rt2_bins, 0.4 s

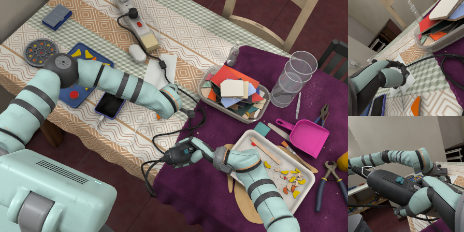R 445 -24 159, -80 49 -34, 49 87 10, 13, tips 11 14 106, 21 47 104, 5 33 91. L 623 122 43, 0 0 -100, -84 -55 0, 0, tips 28 -66 79, 24 -93 102, 5 -34 54. Base. Camera 126 -202 1155, 38 23 -90, 63 -77 7

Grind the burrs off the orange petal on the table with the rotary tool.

0 128 128 128 128 128 128 254 128 128 128 128 128 128 128 128 128 128 128 128 128 128 128 92 118 182 147 119 131 130 129 127 133 128 128 128
